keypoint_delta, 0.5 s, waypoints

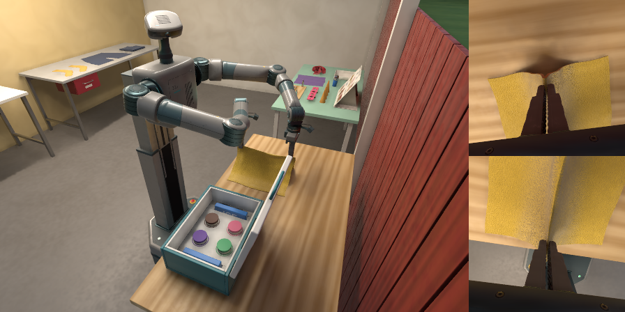R 29 829 1274, 1 100 0, -40 0 -92, 4. L 297 830 1158, 1 100 0, -40 0 -91, 4. Base. Camera 974, -1 58 82, 100 1 0

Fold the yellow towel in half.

R511393528498499495501499503 L512391526500501505497501497 B500500500
